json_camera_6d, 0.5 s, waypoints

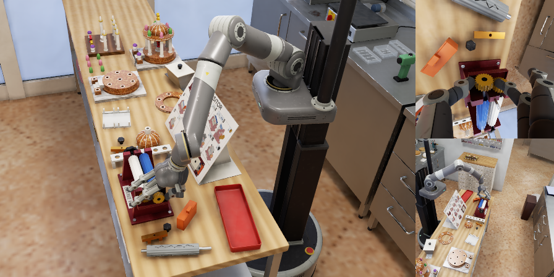R -169 199 1632, -39 64 66, -89 -6 -46, 42, tips 0 -34 175, 30 99 175, 0 32 178, -30 99 175. Base. Camera 1333, 5 -77 -64
{"arm": {"position": [-0.169, 0.199, 1.632], "rotation": [0.258, 0.766, -0.589, -0.886, -0.056, -0.460], "gripper": 0.042, "thumb": [0.000, -0.034, 0.175], "index": [0.030, 0.099, 0.175], "middle": [0.000, 0.032, 0.178], "ring": [-0.030, 0.099, 0.175]}, "base": [0.000, 0.000, 0.000]}

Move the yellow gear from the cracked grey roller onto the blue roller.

{"arm": {"position": [-0.162, 0.195, 1.628], "rotation": [0.224, 0.764, -0.605, -0.817, -0.192, -0.544], "gripper": 0.044, "thumb": [0.000, -0.035, 0.176], "index": [0.030, 0.108, 0.170], "middle": [0.000, 0.032, 0.179], "ring": [-0.030, 0.107, 0.170]}, "base": [0.000, 0.000, -0.001]}
